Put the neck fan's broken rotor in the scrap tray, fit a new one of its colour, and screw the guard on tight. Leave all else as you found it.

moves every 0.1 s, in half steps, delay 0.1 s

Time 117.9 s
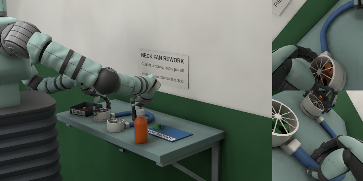C514 R497640678500600500458500591015t513525604i520552605m506553605e472577600 L457635703500600500433500426063t512497604i521421605m505420605e381607728

L497498500500536500500
L499500502500562500500
L498500503500588500500e506430621
L498500503499602502500
L498500503499608502500
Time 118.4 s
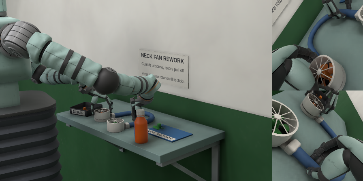C514 R497640678500600500458500591015t513525604i520552605m506552605e472577600 L457635703500600501404500472063t512497604i521421605m505421605e381598746

L496500502499610502500
L496500502499610502500
L497500500496606502500
L499500502496600502500
L501500506499598502500
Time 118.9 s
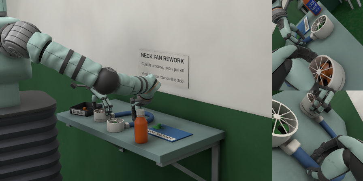C514 R497640679500600500458500591015t513525604i520552605m506552605e472577599 L456635703499600501426499567063t512496604i521420605m505420605e387573766

L504500505500602500500i497514501
L502500501500606500500
L501500498499608502500
L501500496499610502500
L499500494499612502500
